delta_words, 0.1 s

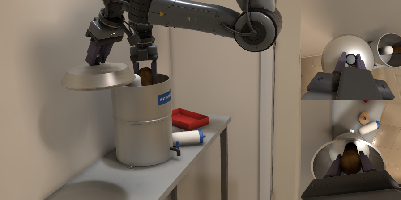R -36 344 1510, 1 100 0, 99 0 -12, 52. L -168 206 1208, -41 82 39, 69 0 73, 31. Base. Camera 1323, -2 27 96, 100 6 0

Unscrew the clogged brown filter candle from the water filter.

R away 1 ccw 6 close 10 L up 1 close 31 B500500500
